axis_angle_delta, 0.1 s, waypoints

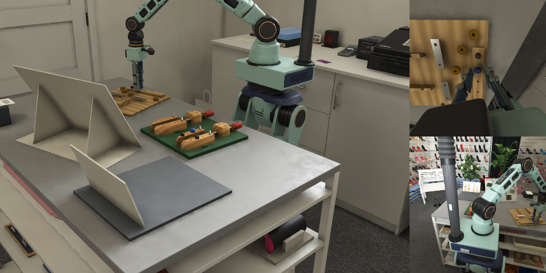R 397 -434 44, 1 0 -100, -84 -55 -1, 31. Base. Camera 1462 1218 638, -61 -68 -40, -75 66 1

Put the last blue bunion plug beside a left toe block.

position: 0.0 0.0 0.1; rotation: -0.18 0.88 0.43 0.5; gripper: 0.9
base: 0.0 -0.1 0.0
